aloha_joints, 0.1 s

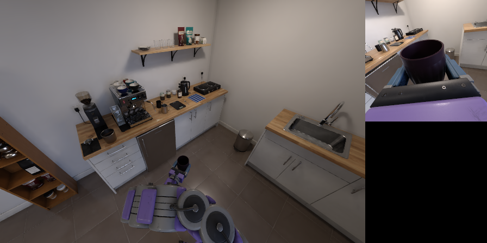R joints -34 24 -30 28 -72 21 8, 537 195 208, 94 -33 -12, -34 -94 -1, 82. Torso joints 332. Base. Head 6 39. Camera 59 155 981, 77 8 -63, 10 -99 0
[-0.586, 0.414, -0.529, 0.494, -1.254, 0.368, 0.140, 0.88, 0.332, 0.000, 0.000, 0.000, 0.100, 0.680]

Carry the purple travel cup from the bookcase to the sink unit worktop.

[-0.588, 0.414, -0.527, 0.494, -1.253, 0.369, 0.137, 0.60, 0.332, -0.014, -0.056, -0.055, 0.101, 0.680]
